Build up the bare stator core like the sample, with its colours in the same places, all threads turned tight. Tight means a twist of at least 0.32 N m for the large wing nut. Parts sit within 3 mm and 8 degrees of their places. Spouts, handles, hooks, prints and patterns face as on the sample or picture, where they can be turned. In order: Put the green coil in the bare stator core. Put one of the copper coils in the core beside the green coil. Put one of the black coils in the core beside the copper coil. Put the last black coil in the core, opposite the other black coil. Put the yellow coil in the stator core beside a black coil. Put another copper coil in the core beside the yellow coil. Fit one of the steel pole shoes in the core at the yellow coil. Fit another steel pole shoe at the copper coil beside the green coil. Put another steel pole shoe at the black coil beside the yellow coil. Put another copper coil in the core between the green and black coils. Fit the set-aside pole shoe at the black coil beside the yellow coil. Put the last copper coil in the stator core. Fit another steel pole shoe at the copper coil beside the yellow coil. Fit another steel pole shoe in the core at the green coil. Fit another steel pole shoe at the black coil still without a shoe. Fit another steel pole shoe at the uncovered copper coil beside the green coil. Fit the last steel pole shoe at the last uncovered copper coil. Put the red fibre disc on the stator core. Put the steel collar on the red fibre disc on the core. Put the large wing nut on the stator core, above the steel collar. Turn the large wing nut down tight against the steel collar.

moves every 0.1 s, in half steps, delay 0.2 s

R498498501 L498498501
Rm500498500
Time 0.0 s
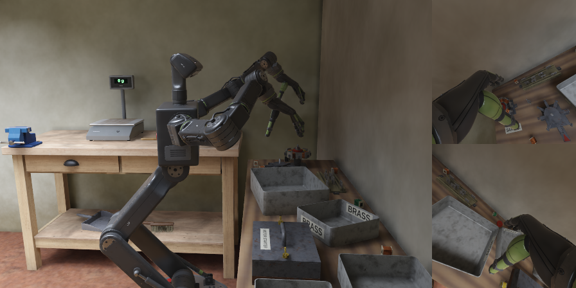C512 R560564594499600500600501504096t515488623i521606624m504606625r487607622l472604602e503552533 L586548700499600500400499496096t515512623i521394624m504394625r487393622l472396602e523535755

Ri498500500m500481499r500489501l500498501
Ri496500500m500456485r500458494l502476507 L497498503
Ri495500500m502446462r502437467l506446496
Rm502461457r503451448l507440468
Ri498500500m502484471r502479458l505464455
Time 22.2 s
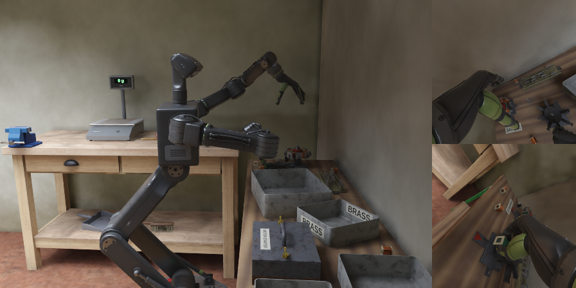C512 R556619688538593499510497599008t516531624i516564625m506545563r490543556l478542551e543574588 L586548700499600500400499496096t515512623i521394624m504394625r487393622l472396602e523535755

R506496498
hold
R499498498
hold
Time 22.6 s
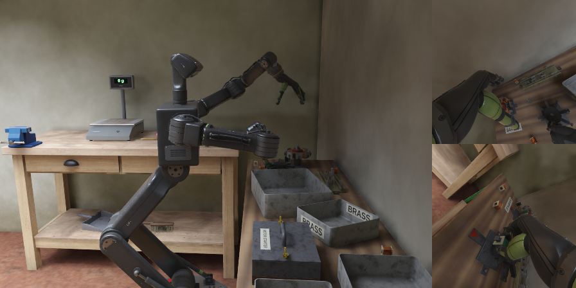C512 R559619688538593499510497599008t516531624i516564625m506545563r490543556l478542551e543574588 L586548700499600500400499496096t515512623i521394624m504394625r487393622l472396602e523535755

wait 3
Li499500500m500507500r500502500
Li497500500m500533494r500520501l501508504
Li495500500m501555473r501551487l503537506
Lm502549457r502561457l507561486
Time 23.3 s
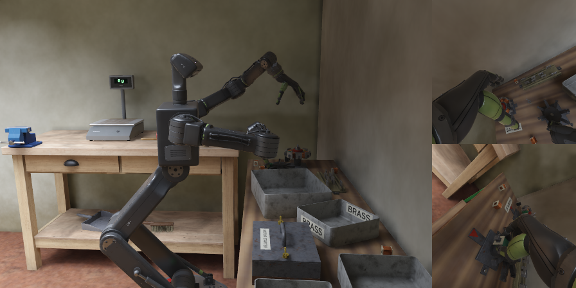C512 R559619688538593499510497599008t516531624i516564625m506545563r490543556l478542551e543574588 L586548700499600500400499496096t515512623i521394624m504396625r487394622l472396602e523535755

Li497500500m502525462r502540448l506552460
Lm501507480l504524456
Lm500502493r501501488l500503472
Lm500501495r500500498l500500492
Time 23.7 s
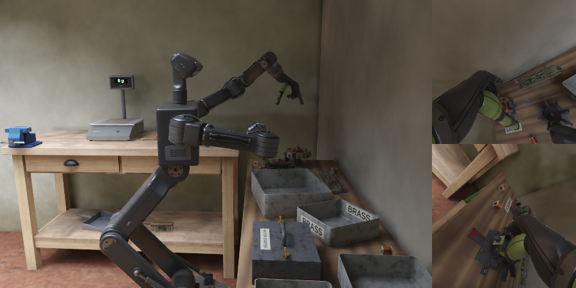C512 R559619688538593499510497599008t516531624i516564625m506545563r490543556l478542551e543574588 L586548700499600500400499496072t515512623i516396624m506455584r489459582l478458588e523535755

Rt503516495i502484495 L496496499t500495501i500509501r500500497l500499496
Rt501506499i500494499 L492490509498502499500t500488501i500516501
R498496499t500499500i500501500 L484486522496504499500t500485501i500515501
R498486499t500497500i500503500 L469500549491508498500t500487500i500513500
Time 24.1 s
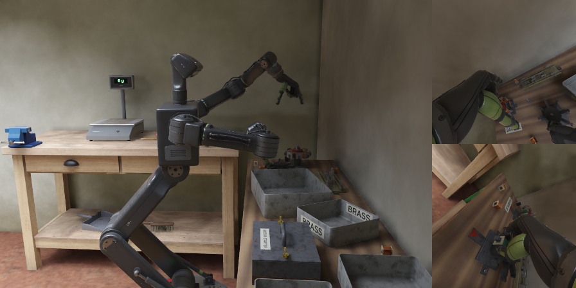C512 R559619688538593499510497599008t517531624i516564625m506545563r490543556l478542551e543574588 L586548700499600500400499496069t515511623i515398625m506457575r490460569l479462561e523535755

R498472499 L455518572487510500500t500488500i500513500
R498452499e504464499 L450534584485512500500t500487500i500511500
R497436490501504502500t500498500i500499500m500500501r500499501l500500501 L449544582485512500500t500488500i500505500
R495424470501510504500t499499500i499499500m500499505r500498504l501498503 L450552578488510502500t500497500i500504500m500500499r500500499
